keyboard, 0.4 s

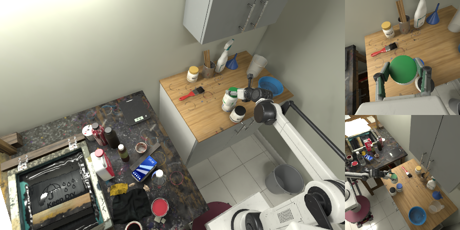R 437 854 737, -21 69 69, 96 1 28, 69. Base. Camera 1101, 6 84 54, 100 -7 0

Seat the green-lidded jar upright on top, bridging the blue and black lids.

> d50 f24 w9 e2 x10
